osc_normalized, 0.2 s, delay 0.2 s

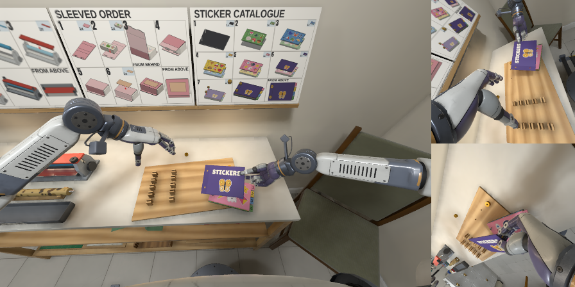R 443 -126 125, 2 98 -19, 24 -19 -95, 0, tips 15 40 124, 25 52 125, 6 53 124, -10 42 56, -22 42 51. L 457 190 233, 0 0 -100, -41 91 0, 96, tips 15 12 123, 21 -106 124, 4 -106 125, -13 -107 122, -28 -104 102. Base. Head -3 45. Camera 131 -4 622, 70 -3 -71, -4 -100 0

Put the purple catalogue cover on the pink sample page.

[-0.033, -0.069, -0.063, 0.003, 0.162, -0.052, 1.00, 0.000, 0.000, 0.000, 0.000, 0.000, 0.000, 0.000, 0.000, 0.000, 0.000, 0.000, 0.000, 0.000, 0.000, 0.000, 0.000, 0.000, 0.000, 0.000, 0.000, 0.000, -1.00, 0.000, 0.000, 0.000, 0.000, 0.000, 0.000, 0.000, 0.000, 0.000, 0.000, 0.000, 0.000, 0.000, 0.000, 0.000, 0.000, 0.000, 0.000, 0.000, 0.000]
